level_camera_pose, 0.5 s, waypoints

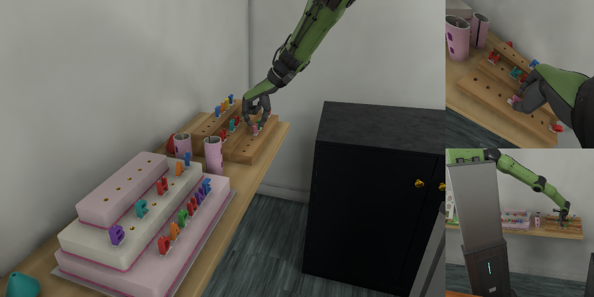R 83 406 901, 0 100 -2, -94 1 33, 11, tips 15 29 125, 15 65 126, 6 44 74, -10 40 66. Base. Camera 478, -2 48 88, 100 4 0
R521601475500600498406501533011t500500500i500500500m500500500r500500500 B500500500

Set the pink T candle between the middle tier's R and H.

R521605475500600500409500541011t500499500r501500500
